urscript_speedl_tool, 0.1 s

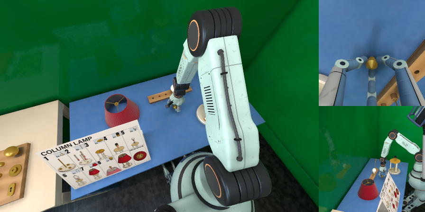R 112 766 424, -1 100 0, -24 0 97, 23, tips 0 -20 146, 17 10 146, -17 10 145. Base. Head -18 61. Camera 793, 0 87 49, 100 0 0

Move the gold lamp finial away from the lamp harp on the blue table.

speedl(in_tool([0.000, 0.001, -0.005, 0.00, 0.00, 0.00]), a=5)
rq_move(209)
set_thumb([0.000, -0.031, 0.005])
set_index([0.031, 0.017, 0.007])
set_middle([-0.028, 0.012, 0.006])
set_base([0.000, 0.000, 0.00])
set_head([0.00, 0.00])
